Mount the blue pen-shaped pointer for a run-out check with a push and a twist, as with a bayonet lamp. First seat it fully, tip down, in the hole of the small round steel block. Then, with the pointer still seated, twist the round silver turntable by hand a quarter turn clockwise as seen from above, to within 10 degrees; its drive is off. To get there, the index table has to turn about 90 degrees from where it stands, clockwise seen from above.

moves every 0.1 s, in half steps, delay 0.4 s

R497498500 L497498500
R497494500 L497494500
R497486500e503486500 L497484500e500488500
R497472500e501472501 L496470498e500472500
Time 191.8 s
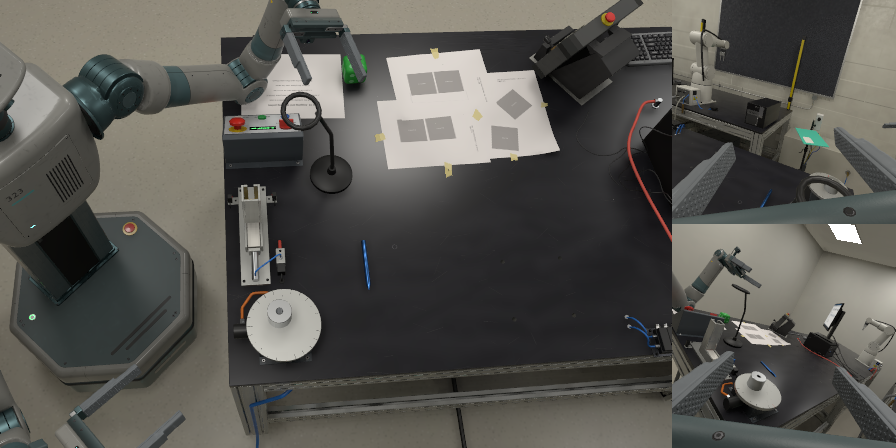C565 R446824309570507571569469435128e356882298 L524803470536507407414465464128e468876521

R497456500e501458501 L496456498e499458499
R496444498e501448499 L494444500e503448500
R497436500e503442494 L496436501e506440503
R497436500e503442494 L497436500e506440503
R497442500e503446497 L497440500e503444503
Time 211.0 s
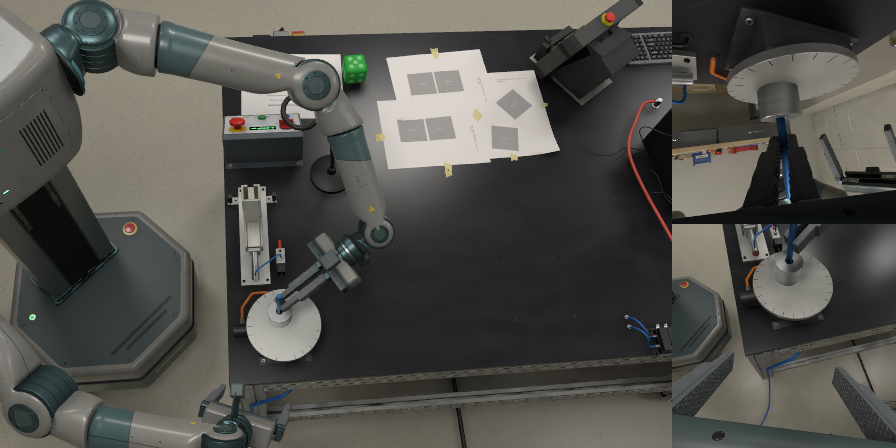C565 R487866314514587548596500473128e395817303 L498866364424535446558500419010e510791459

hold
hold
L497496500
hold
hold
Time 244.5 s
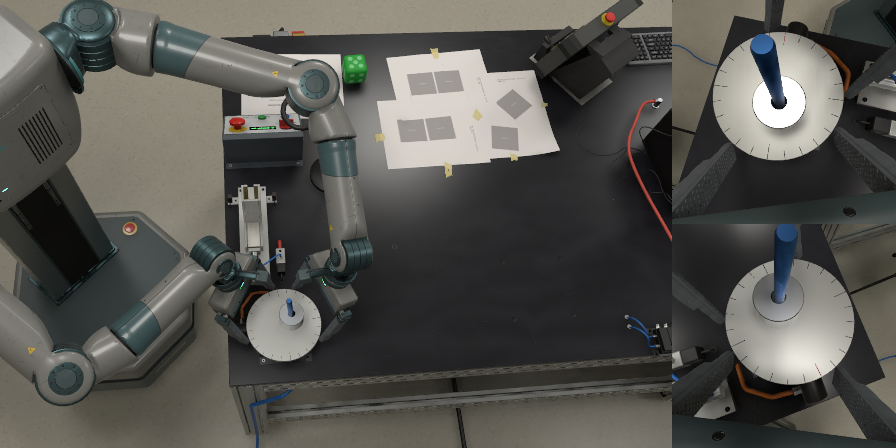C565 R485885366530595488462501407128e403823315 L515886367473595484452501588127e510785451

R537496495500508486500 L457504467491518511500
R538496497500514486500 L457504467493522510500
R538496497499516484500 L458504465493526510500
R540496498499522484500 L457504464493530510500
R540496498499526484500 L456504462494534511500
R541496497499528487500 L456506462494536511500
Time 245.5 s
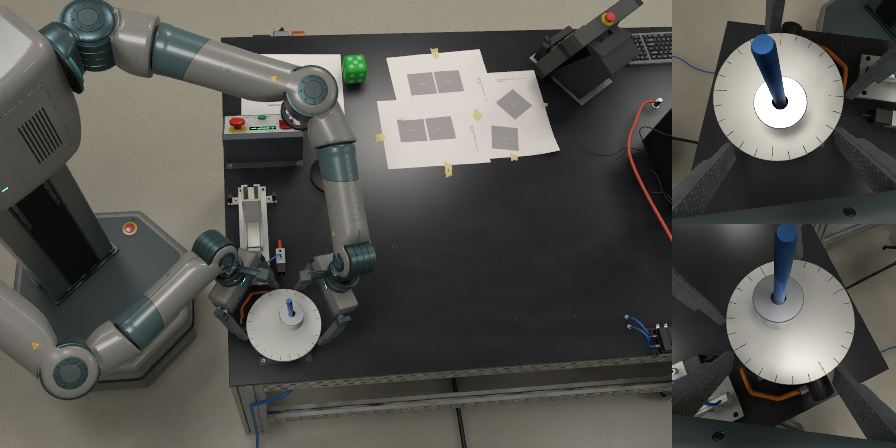C565 R486885367530594485453501412128e404824318 L516886366471595486462501592128e510786448

R537502490495528489495 L453510465497538511495e481520446
R523510498496518493500e516496526 L451510466497534511500e484520452
R516512496500512492500e511494512 L451510469497530511500e484522454
R510514496502508493500e504496504 L448510472
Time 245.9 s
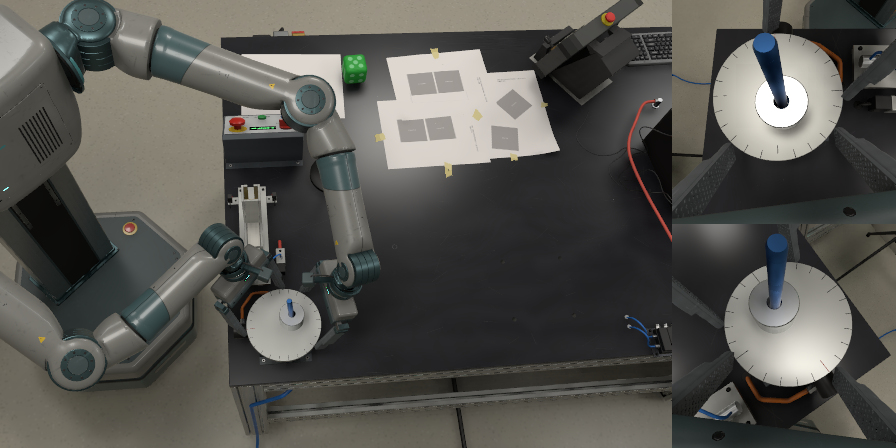C565 R488884368528594481440502420128e406825322 L516885364469595491475501597128e509788443

L448508478
hold
hold
hold
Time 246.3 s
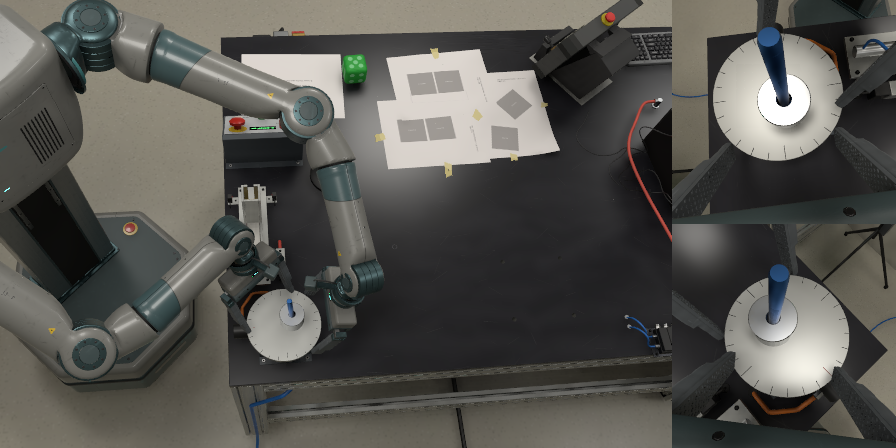C565 R492883368526593475431500428124e410824327 L517886362468594495487501599127e507788437

hold
R500516494502498496503 L454508486497508511515
R494518497501494499500 L459508489498504510500
R484518501503492503500 L470506495500500506500
R474518508507492504500 L483504500500498503500
R464518518508494506500 L497502503501496501500
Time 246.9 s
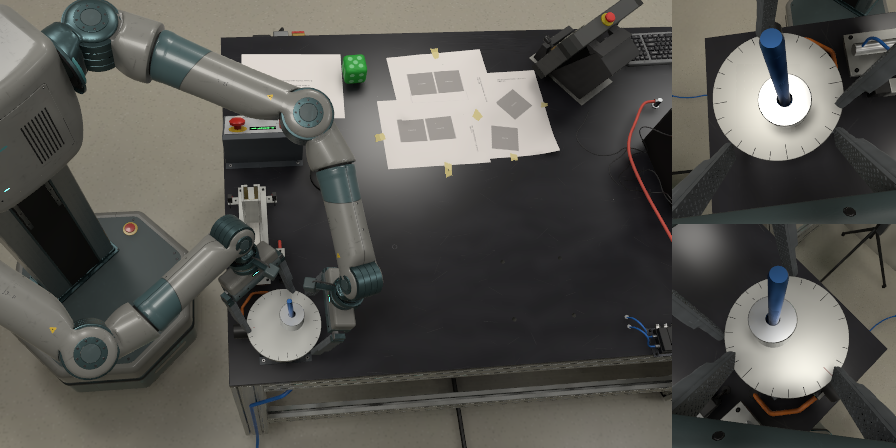C565 R492883368527593474430501429125e410823327 L517886361468595496488501599128e507788436

R461514526507494507500 L511498506500494500500
R467504523504496507500 L518488505
R478488521 L522474509
R485468519e514476497 L525452518500492500500
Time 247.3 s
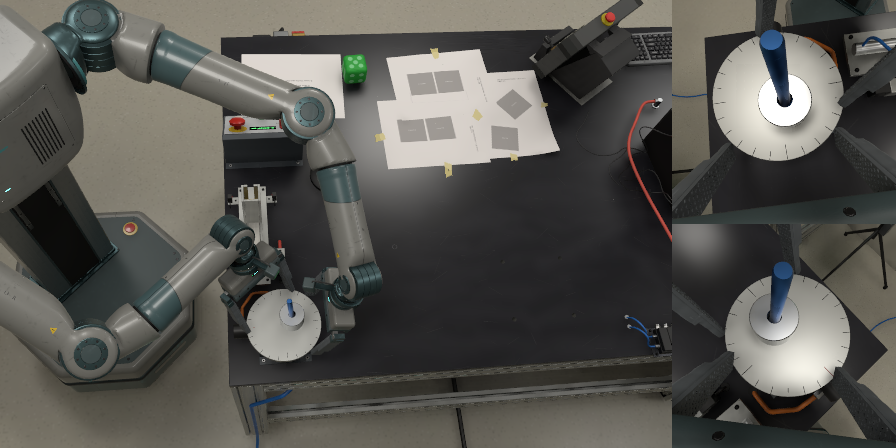C565 R491883368526593476432500427128e410823327 L517886361469595496488500599128e507787437

R481450521e521456488 L528432526500484500500
R473436523e523444481 L525424537500474500500
R466428525e526438484 L519428546500464500500
R458426526e524434482 L514434550500460500500
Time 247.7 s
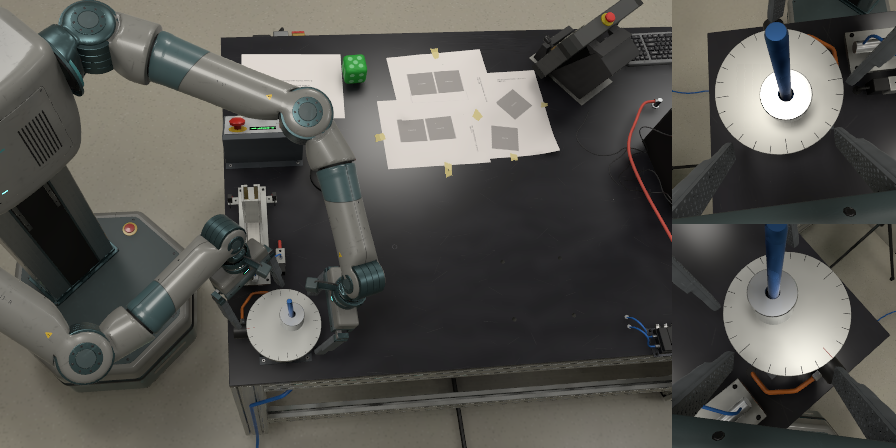C565 R485884372524595479433500426128e409825327 L519884362469595495486500599128e507787437

R458426529e526426484 L513440551500456500500
R460432527e527422488 L514444553501458501500
R465440528e526424492 L514446550501460501500
R473454521e520438495 L510456540501468501500
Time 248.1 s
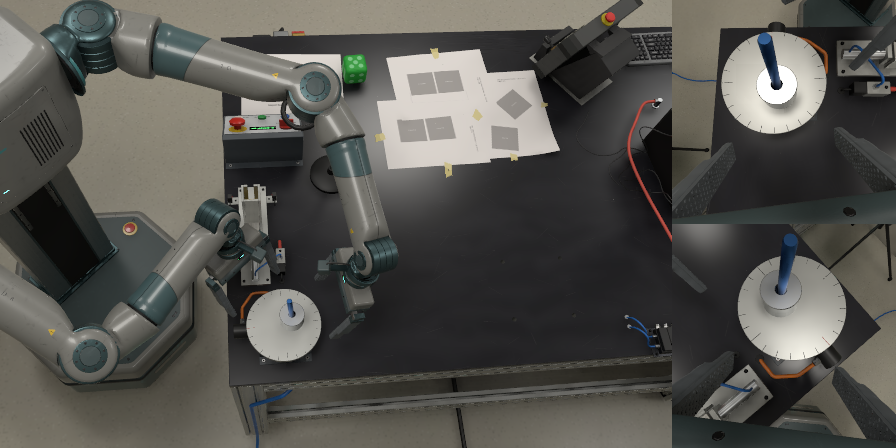C565 R482874376524595479433500425128e413816324 L524872368471595491472500596128e511779448

R480468514e514454497 L505468528500478500500
R487482507 L501482516500488500500
hold
hold
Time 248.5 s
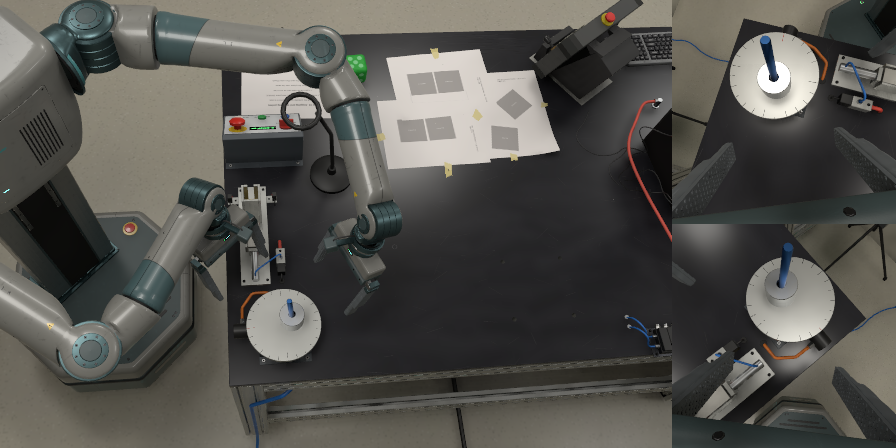C565 R476862381524595479433500425128e417803322 L528862377474595484448500585128e512772463

hold
hold
hold
hold
